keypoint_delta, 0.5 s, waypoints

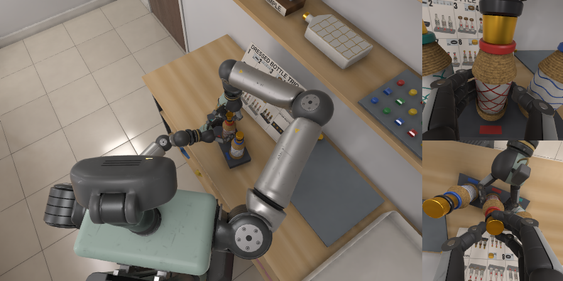R 59 921 560, 0 100 1, -72 0 69, 25, tips 0 -18 144, 23 8 143, 0 25 147, -23 10 145. L 54 1051 561, 91 26 33, 34 0 -94, 52, tips 0 36 144, 23 -33 146, 0 -34 147, -23 -33 146. Base. Camera 1155, -2 90 43, 100 3 0

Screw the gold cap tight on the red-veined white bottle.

R500500501487500507512500491t500517493i500500500m500478493r500497499 L500500500494500514505500486t500479495i500512498m500512498r500514497 B500500500
